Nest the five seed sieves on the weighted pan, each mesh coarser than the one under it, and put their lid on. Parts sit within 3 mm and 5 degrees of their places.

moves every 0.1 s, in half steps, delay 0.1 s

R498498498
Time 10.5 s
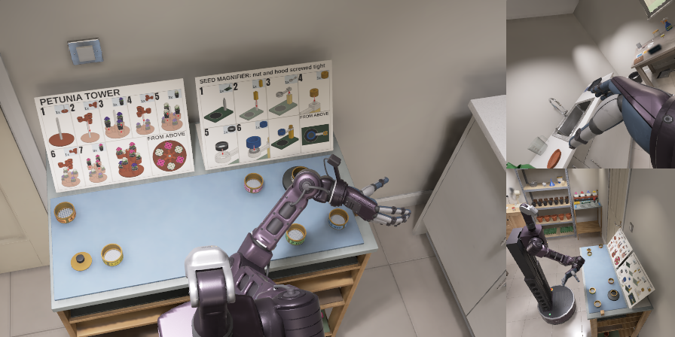C554 R594785439593510534535495406081t513490603i518589604m503590605r489590602l476588586e508823405

hold
Ri501500500r500491501l500498501
Rm501500500r500464495l502480506
Ri502500500m502500500r502446473l505455497
Rr502456456l506448473
Rl504466460
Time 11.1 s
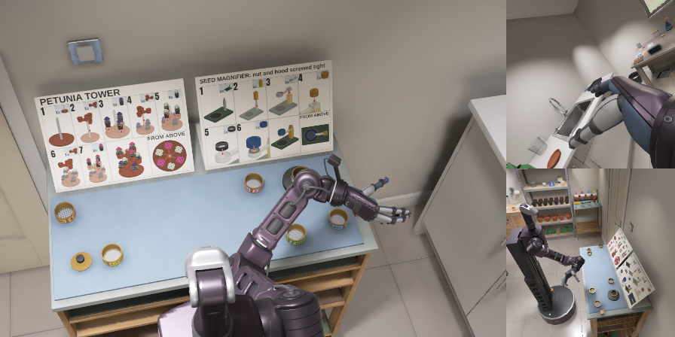C554 R594785438593510534535495406081t513490603i520589604m505590605r491537578l481543583e508823405

hold
Rl500500487
Rr500500498l501500498
R489492494498502498500r500500498l500500498e505506495
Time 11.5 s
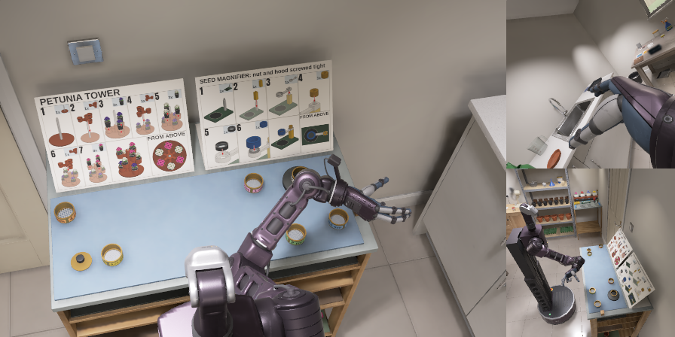C554 R594785438593510534535495406081t513489603i520589604m505590605r491533559l482532552e508823405

R478480488493504493500l500501498e512514490
R467468481488508486500r500500498e523522483
R459458475482510483500e534528479
R456452471479514478500e544530479
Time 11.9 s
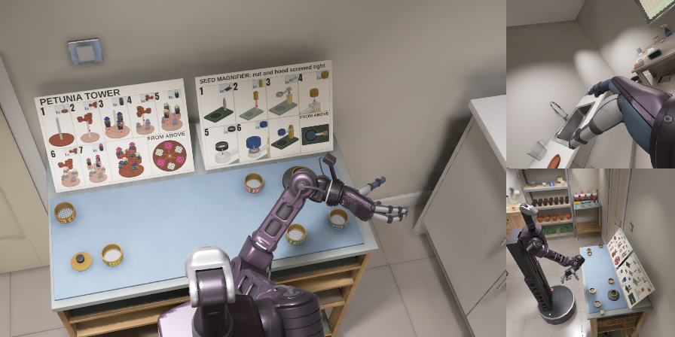C554 R588780435595505529530485406081t513489603i520589604m505590605r491533557l482533550e511826402

R455448466475516478500r500501499e548528481
R457446467474518476500e543522485
R458446469474518476500e534516487
R460448471474518476500
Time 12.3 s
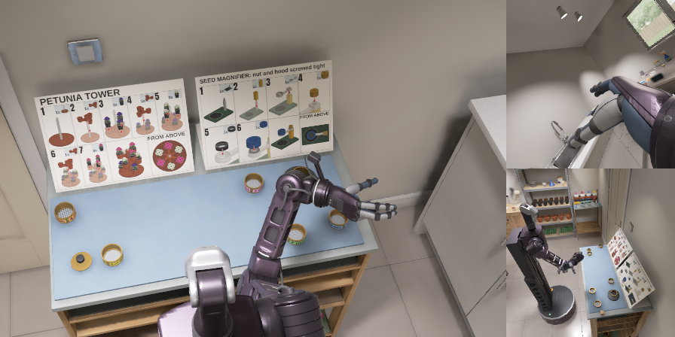C554 R581770430598496520517467407081t513489603i520589604m505590605r491534556l482533550e519831399

R460450471474520476500
R457452475474520476500
R455454477475522478500
R453452478475522478500
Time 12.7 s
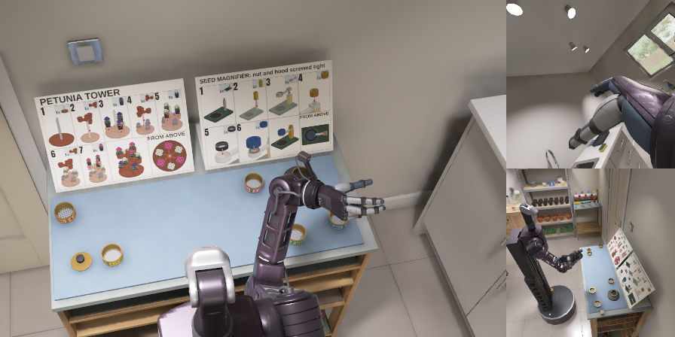C554 R572759424598481507496447415081t513489603i520589604m505590605r491534556l482533550e522832397

R451454480477524476500
R448456484477524476500e525506496
R442458485479526476500e545504499
R437460486481526477500e561502502
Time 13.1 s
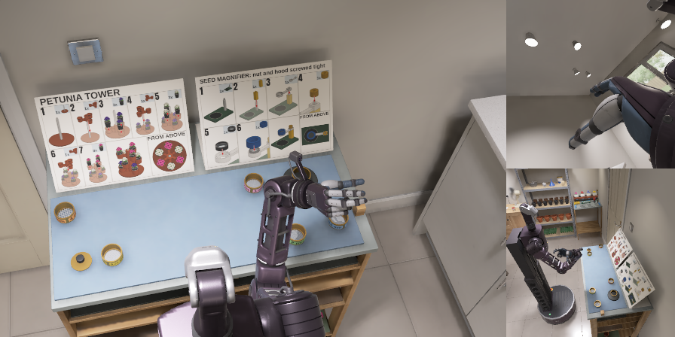C554 R561750420594467495474437427081t513489603i520589604m505590605r491534556l482533550e526833397

R433464487482528475500e568498505
R427468488484528475500e568494507
R423470490486528473500e559490509
R419474489488528474500
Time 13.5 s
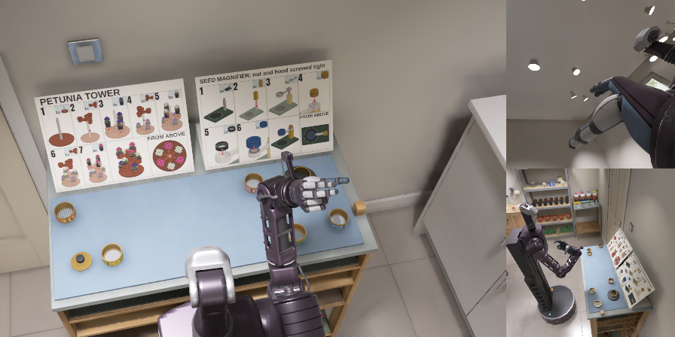C554 R549744418587453484454435440081t513489603i520589604m505590605r491534556l482533550e539832398

R418480491490530474500
R416486491494530473500e537486510
R418492491496530473500e556478517
R424496492498530473500e564472518
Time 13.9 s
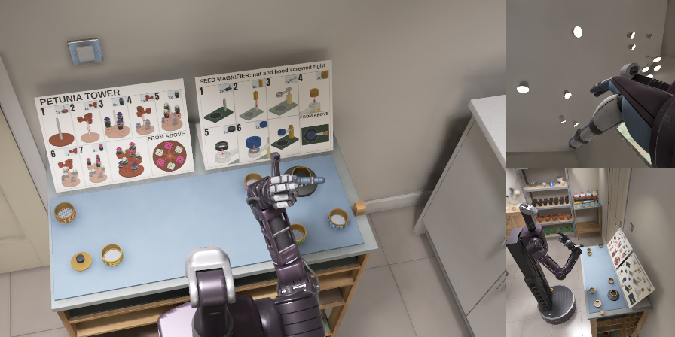C554 R532740416572437471432442455081t513489603i520589604m505590605r491534556l482533550e545830400

R428500493500532474500e560468520
R430504495504532474500e558464519
R432508495504532474500e560458520
R436510496506532475500e561452522
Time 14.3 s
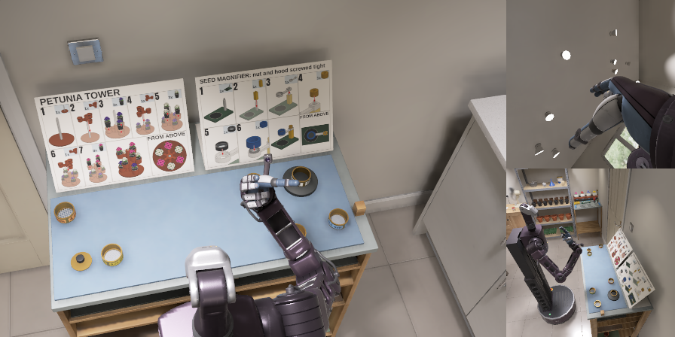C554 R518740414553427457415456471081t513489603i520589604m505590605r491534556l482533550e556823404

R442512497508532475500e561448522
R447514500510532475500e555444521
R451514500512530476500e552442518
R453516501512530476500e548442516
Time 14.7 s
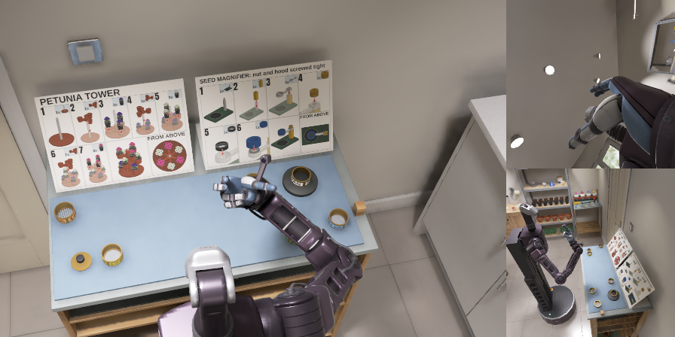C554 R506742414529423444405472489081t513489603i520589604m505590605r491534556l482533550e567812408

R457518503514530476500e542442515
R459518504516530478500e539444512
R461516506516530478500e535442512
R460516508516530478500e531444509
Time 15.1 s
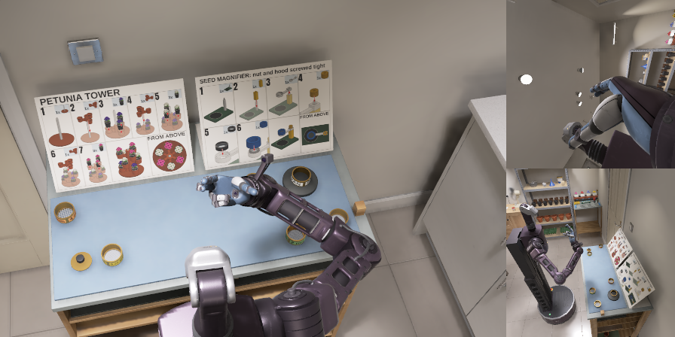C554 R497746415505426433401487508081t513489603i520589604m505590605r491534556l482533550e574801411

R460518508516530476500e527444508
R460518510518530477500e525444508
R460518510518528475500e519444509
R460516512518526475500e517444509
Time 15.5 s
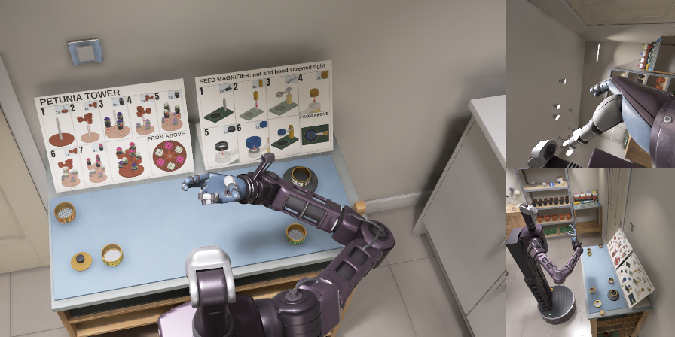C554 R489750417480435427404500527081t513489603i520589604m505590605r491534556l482533550e579790413

R460518512518526475500e513444508
R458518511518526475500e509444509
R458518511518526475500e502444511
R456518511518526475500e498442512
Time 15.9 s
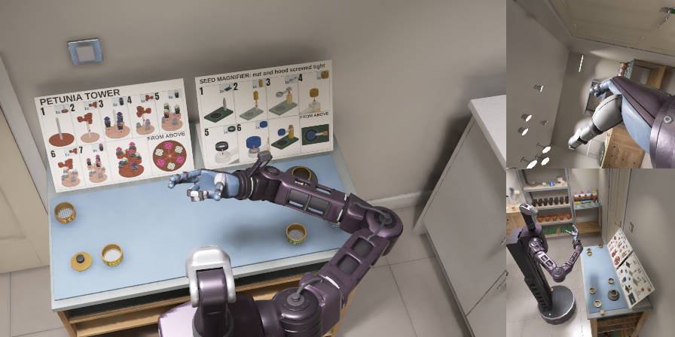C554 R480754419456450425411512544081t513489603i520589604m505590605r491534556l482533550e580780415

R456516511519524473500e496438512
R452518509519524471500e490442513
R452518509519522471500e488440512
R452518509519522473500e486436512
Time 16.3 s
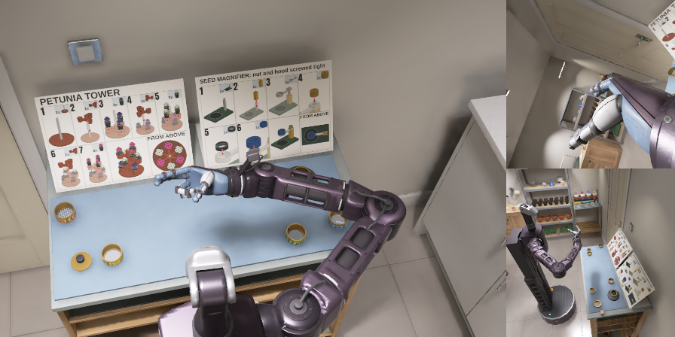C554 R470759422436469429423520560081t513489603i520589604m505590605r491534556l482533550e578768418

R454518509519522473500
R454518507517522470500
R455516505517522470500
R457516505519522471500
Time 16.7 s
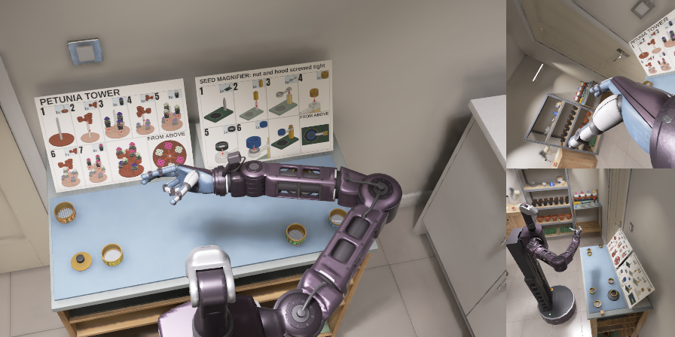C554 R460764425421494438439526575081t513489603i520589604m505590605r491534556l482533550e573755421

R459516506519522471500
R461516506519522471500e457428503
R463516502519522471500e453440503
R465518503519524471500
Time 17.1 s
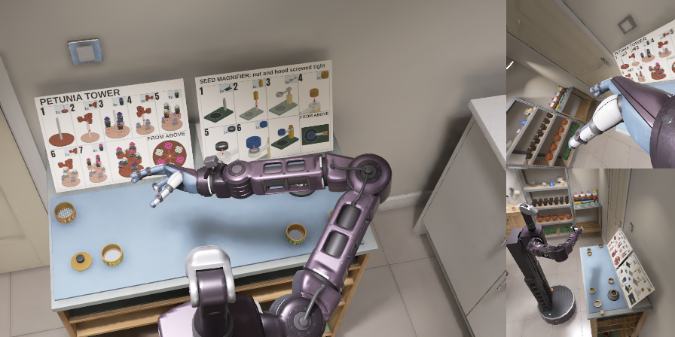C554 R453767427415514450454526585081t513489603i520589604m505590605r491534556l482533550e565741422

R467516503519524473500
R469514501519522473500e445452499
R470512499521522473500
R470512497521522473500
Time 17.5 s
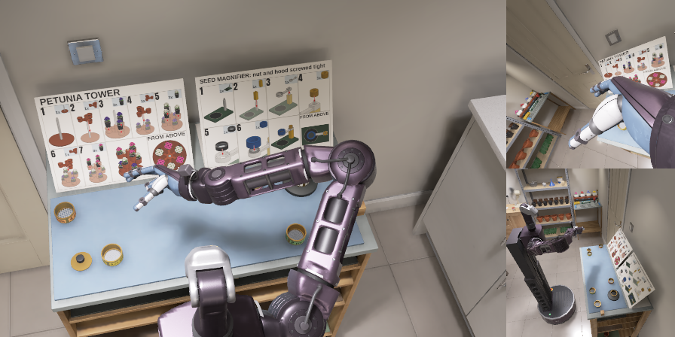C554 R447771428413536467473522594081t513489603i520589604m505590605r491534556l482533550e554732422

R470510495521524473500
R473510492520524475500
R474510488520522475500
R476510486518520477500
